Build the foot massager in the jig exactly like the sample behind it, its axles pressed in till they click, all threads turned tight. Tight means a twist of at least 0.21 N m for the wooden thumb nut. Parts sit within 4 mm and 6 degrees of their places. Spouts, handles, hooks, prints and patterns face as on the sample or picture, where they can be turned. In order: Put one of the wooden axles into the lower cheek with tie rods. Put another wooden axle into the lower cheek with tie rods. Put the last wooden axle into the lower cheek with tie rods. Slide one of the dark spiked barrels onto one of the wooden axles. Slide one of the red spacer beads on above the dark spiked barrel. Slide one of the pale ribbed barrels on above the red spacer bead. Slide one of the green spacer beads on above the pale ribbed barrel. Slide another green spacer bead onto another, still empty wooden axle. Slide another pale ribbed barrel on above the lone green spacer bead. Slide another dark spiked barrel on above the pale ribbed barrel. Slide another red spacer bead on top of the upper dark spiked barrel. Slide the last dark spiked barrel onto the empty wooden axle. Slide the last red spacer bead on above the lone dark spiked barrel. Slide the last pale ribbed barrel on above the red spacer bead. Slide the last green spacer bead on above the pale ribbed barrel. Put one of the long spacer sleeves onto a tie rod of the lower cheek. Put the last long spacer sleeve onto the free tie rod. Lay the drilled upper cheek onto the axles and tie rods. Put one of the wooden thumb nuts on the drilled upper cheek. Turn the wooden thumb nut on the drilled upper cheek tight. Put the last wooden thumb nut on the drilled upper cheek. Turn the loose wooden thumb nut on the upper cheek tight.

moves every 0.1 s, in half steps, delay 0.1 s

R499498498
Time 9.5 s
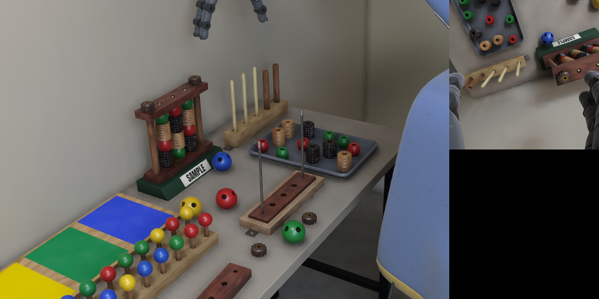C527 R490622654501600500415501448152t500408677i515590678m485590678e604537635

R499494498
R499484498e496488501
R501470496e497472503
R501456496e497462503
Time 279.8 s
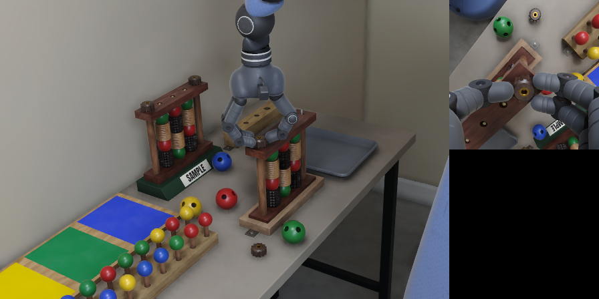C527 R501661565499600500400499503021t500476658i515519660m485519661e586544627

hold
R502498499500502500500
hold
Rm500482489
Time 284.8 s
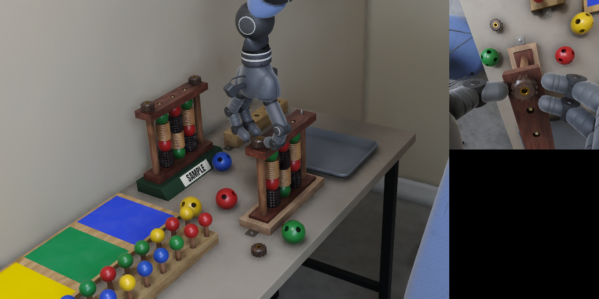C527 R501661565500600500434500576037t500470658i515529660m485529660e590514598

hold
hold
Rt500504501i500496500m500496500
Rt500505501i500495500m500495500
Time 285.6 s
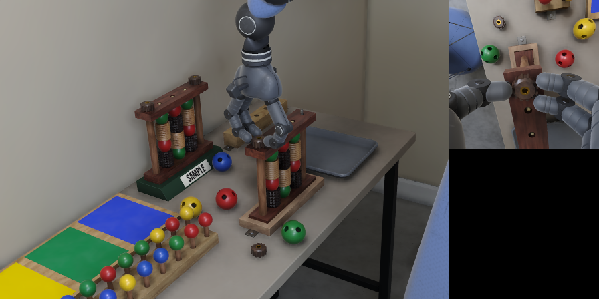C527 R501661565500600500432500573026t500474659i515523660m485523660e590513598

Ri500499500m500495500
Rm500495500
Rt500502499i500499499m500499499
Rt500508497i500494497m500495497
Rt500513494i500490495m500492495
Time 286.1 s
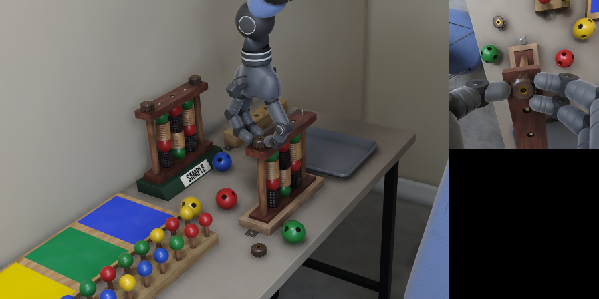C527 R501661565500600500432500573024t500473659i515521660m485518661e590513598

Rt500514494i500489495m500489494
Ri500488495m500488494
Ri500487495
R499498496500508500500
R499498496500542500500i500487494
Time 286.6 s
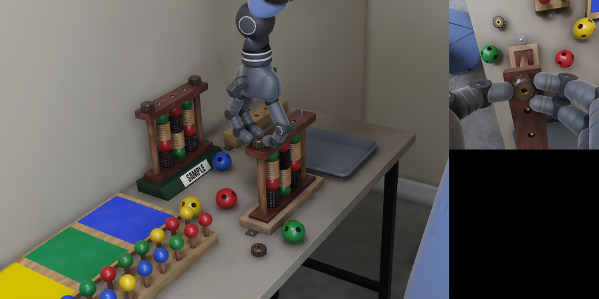C527 R501661565500600500432500573021t500476658i515520660m485518660e590513598

R501498496500578500500t500515492i500485492m500485492e495516522
R501500496500594500500t500517491i500484492m500484491
R501500496500598500500t500518490i500483491
R499498496500598500500m500483491e498524525
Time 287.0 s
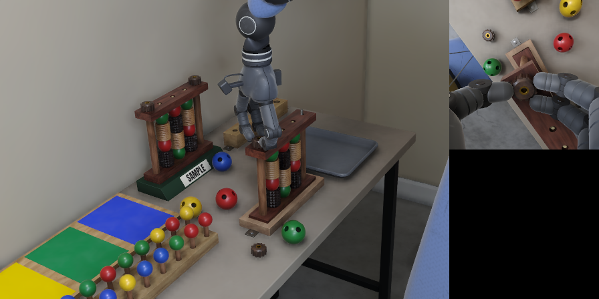C527 R501661565500600500474500597021t500476658i515520660m485518660e590515601

R499498496498598499500
R499500496498600501500e496522526
R499500498500598500500
R499500496500598500500
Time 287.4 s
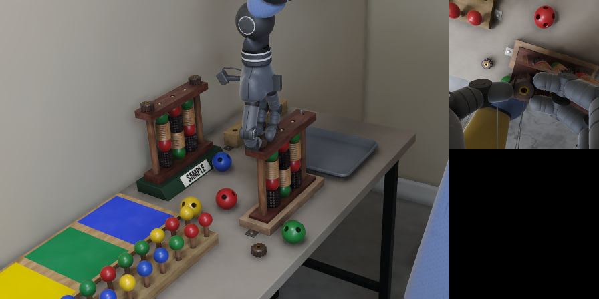C527 R501661565500600500546500589021t500476658i515520660m485518660e590520606

R499500498498598501500e500524523
R499500498498598501500
R501500498500600500500
R501500498500598500500e495524522
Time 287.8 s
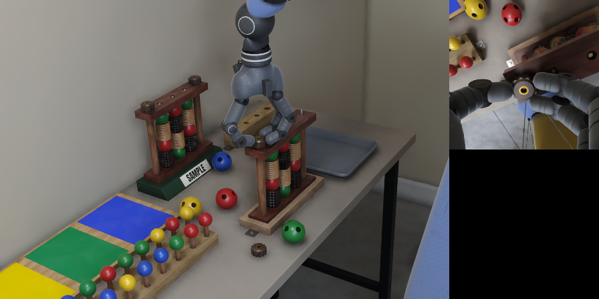C527 R501661565500600500590500543021t500476658i515520660m485518661e589524611

R499500498500600500500
R499500498500598500500e497522521
R500500500498598501500
R502500499498598501500e499522521
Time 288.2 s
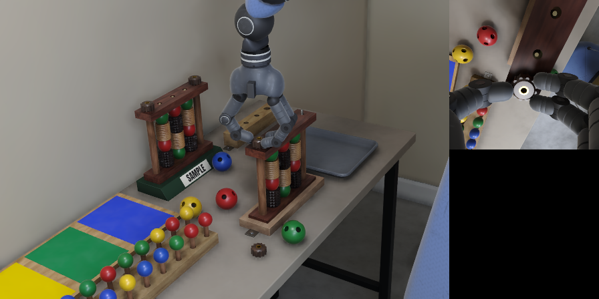C527 R500661565500600500592500461021t500476658i515520660m485518661e588529615

R502500499500598500500
R502500499500598500500
R500500500500598500500e499524519
R500500500500600500500
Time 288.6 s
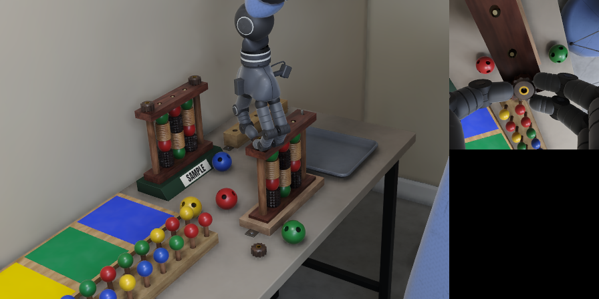C527 R500661564500600500543500409021t500476658i515520660m485518661e588533619

R502500499500600500500e498522517
R502500499500600500500
R502500499500598500500e498520517
R502500499500596500500
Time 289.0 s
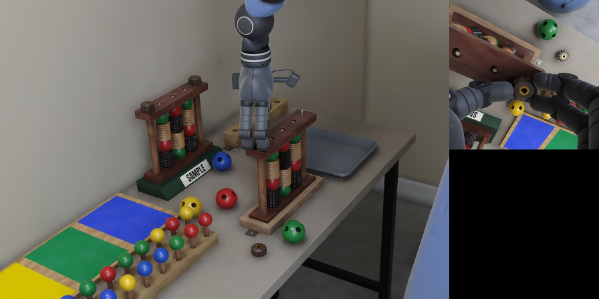C527 R500661565500600500469500405021t500476658i515520660m485518661e587537622

R502500499500596500500e498520515
R502500499500594500500
R502500499500592500500e498520515
R502500499500594500500
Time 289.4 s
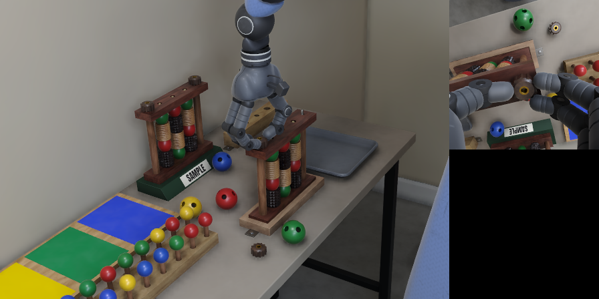C527 R501661565500600500414500449021t500476658i515520660m485518661e587541625

R501500498500594500500e497518513
R501500498500590500500
R501500498500558500500
R501500498500522500500
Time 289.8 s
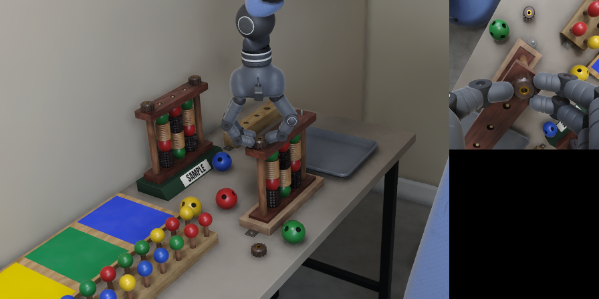C527 R501661565500600500401499516021t500476658i515520661m485518661e586545627

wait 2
Rt500514493i500486492m500486492
Rt500506498i500494498m500494498
Rt500499500i500501500m500501500
Rt500498500i500502500m500502500
Rt500496500i500503500m500503500
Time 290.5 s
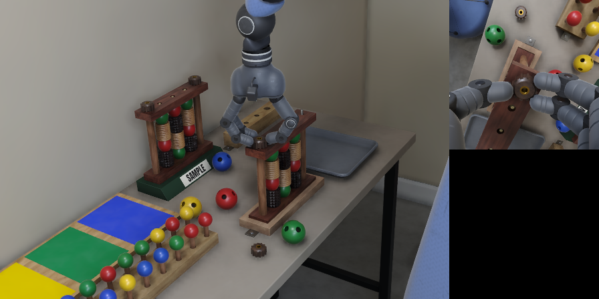C527 R501661565500600500403499526022t500475658i515521661m485519661e586545628

Rt500495500i500504500m500504500
Rt500493500i500508499m500511499
Rt500497500i500506499m500509499
R499496496500500500500m500505499
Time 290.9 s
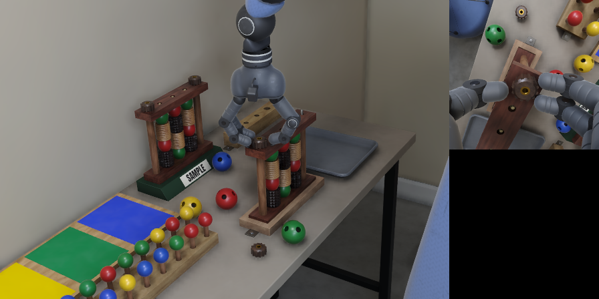C527 R501662565500600500403500525036t500469658i515527660m485526660e586546628

Ri500501500m500501500
Rt500501500
R501494498
R501492498500496500500
R499492498500464500500e505490495
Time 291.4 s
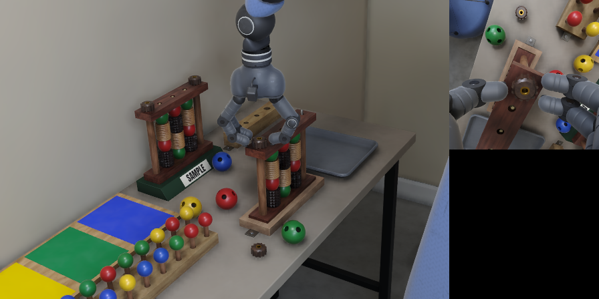C527 R501661565500600500403500525037t500469658i515529660m485529660e586545628

R499496498500426500500e506484490
R499498498502410499500
R499500498502406499500
R499498496500404500500e504486491
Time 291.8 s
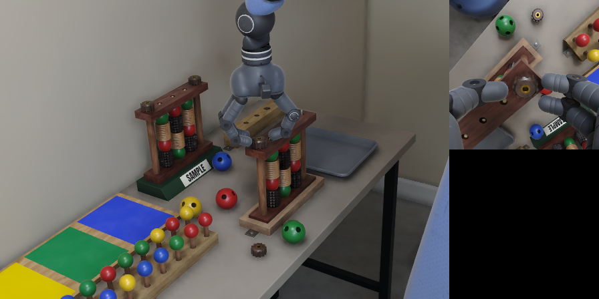C527 R501661565500600500402500481037t500469658i515529660m485529660e587542626

R499496498500404500500
R499496498502406499500e503484489
R499498496502406499500
R499498496500406500500e503484489
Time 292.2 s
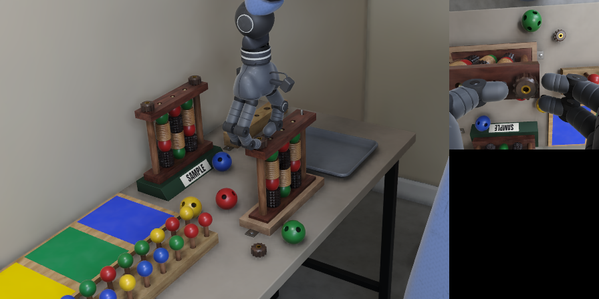C527 R501661565500600500439500421037t500470658i515529660m485529660e587539623

R499498496500406500500
R499498496500406500500
R499498496502406499500e503484487
R499498496502406501500
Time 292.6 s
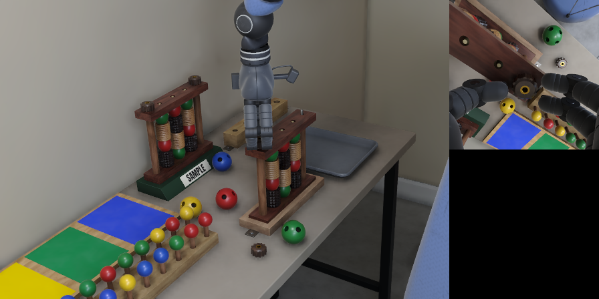C527 R500661565500600500506500400037t500470658i515529660m485529660e588535621

R501498496501406502500e505482486
R501498498500406500500
R499496496500406500500
R499498496500406500500e502486485
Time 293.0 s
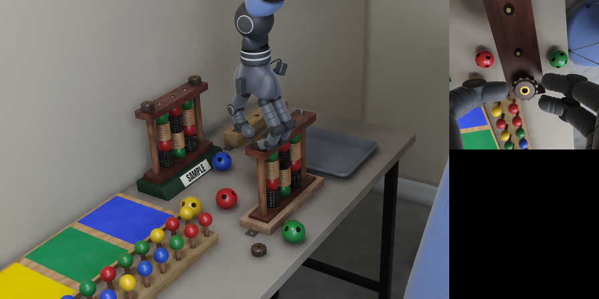C527 R500661565500600500570500429037t500470658i515529660m485529660e588530617

R501498496502404499500
R501496496502404501500
R501498496501406502500e503484487
R501498498500408500500
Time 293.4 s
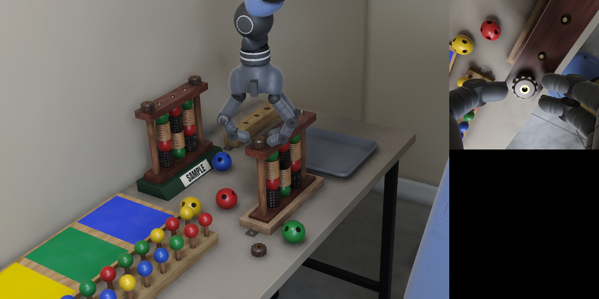C527 R500661565500600500600500493037t500470658i515529660m485529660e589527613

R501498496500406500500e502482483
R501498496500404500500
R501498498502406499500
R501498498502406499500e501484481
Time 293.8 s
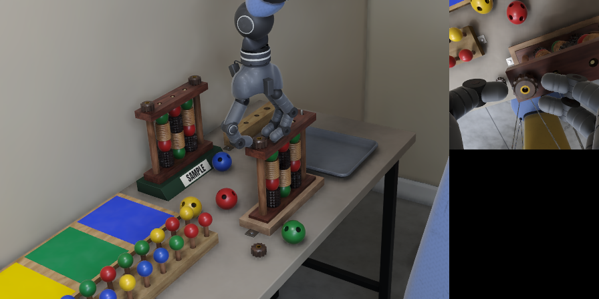C527 R501661564500600500580500560037t500470658i515529660m485529660e589522609

R501498498500406500500
R501498498500406500500e504484482
R501500498501404502500
R501500498501406502500e501484481
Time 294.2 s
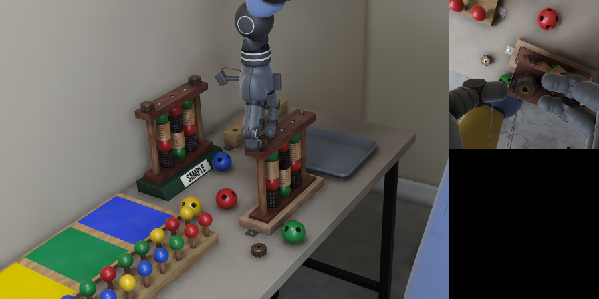C527 R501661565500600500521500598037t500470658i515529660m485529660e590518604

R502502499502406499500
R499500498502414499500
R499500498500448500500
hold
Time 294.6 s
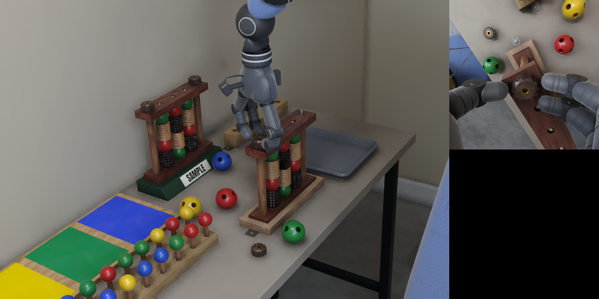C527 R501661565500600501460499592037t500470658i515529660m485529660e590515600

R501498498
hold
Rt500505500i500495500m500495500
hold
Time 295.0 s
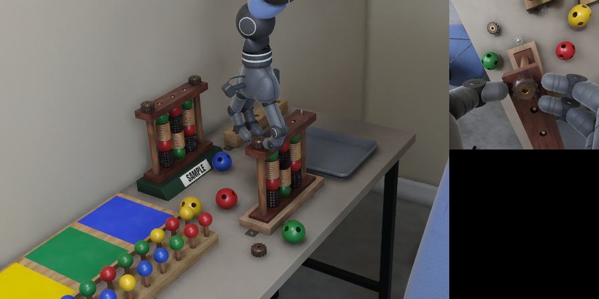C527 R501662565500600500448500585037t500470658i515529660m485529660e590515600

Ri500495500m500495500
Rt500502500i500495500m500495500
Rt500502500i500495500m500495500
Rt500503500i500495500m500495500
